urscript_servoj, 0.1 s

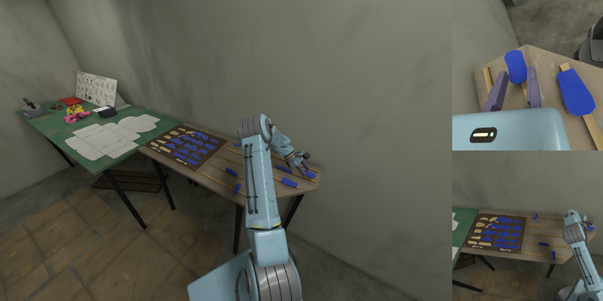R joints 19 52 -39 93 -45 73 -73, 325 -446 59, -74 -33 -59, -35 93 -9, 33. Torso joints 420. Head -26 38. Camera 17 147 620, 71 -35 -62, -44 -90 0
servoj([0.3337, 0.9038, -0.6769, 1.6283, -0.7862, 1.2722, -1.2716])
rq_move(137)
set_torso([0.420])
set_head([-0.4554, 0.6634])

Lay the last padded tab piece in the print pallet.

servoj([0.2750, 0.8499, -0.6619, 1.6020, -0.6733, 1.3207, -1.1095])
rq_move(147)
